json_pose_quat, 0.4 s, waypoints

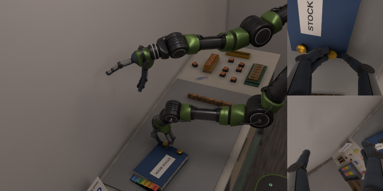R 717 422 481, 56 40 -73, -54 -49 -69, 126, tips 0 -75 145, 12 74 147, -12 74 146. L 627 327 67, -4 0 -100, 99 -11 -4, 31, tips 0 24 146, 12 -24 146, -12 -24 147. Base. Camera 97 1275 1243, 42 -65 -63, -88 -47 -10
{"right": {"position": [0.717, 0.422, 0.481], "rotation": [0.322, -0.843, 0.389, -0.183], "gripper": 0.126, "thumb": [0.000, -0.075, 0.145], "index": [0.012, 0.074, 0.147], "middle": [-0.012, 0.074, 0.146]}, "left": {"position": [0.627, 0.327, 0.067], "rotation": [0.012, -0.745, -0.667, 0.015], "gripper": 0.031, "thumb": [0.000, 0.024, 0.146], "index": [0.012, -0.024, 0.146], "middle": [-0.012, -0.024, 0.147]}, "base": [0.000, 0.000, 0.000]}

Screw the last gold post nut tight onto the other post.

{"right": {"index": [0.012, 0.074, 0.146], "middle": [-0.012, 0.074, 0.147]}, "left": {"position": [0.626, 0.327, 0.064], "rotation": [0.012, -0.732, -0.682, 0.011], "gripper": 0.029, "thumb": [0.000, 0.022, 0.146], "index": [0.012, -0.022, 0.146], "middle": [-0.012, -0.022, 0.147]}}
